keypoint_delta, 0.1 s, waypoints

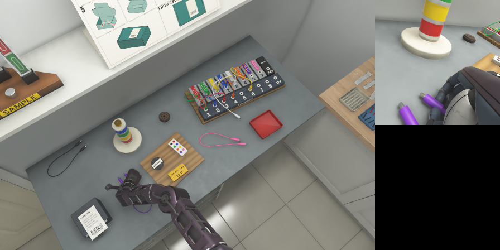R -298 1262 323, -34 93 14, 39 0 92, 3, tips 14 28 89, 16 49 91, 6 37 59, -8 34 53, -17 33 48. Base. Camera 1261, -2 91 42, 100 2 0

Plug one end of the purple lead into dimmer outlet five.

R501500500500500504496500496t501506498i501494498m500500499r500500499l501500499 B500500500
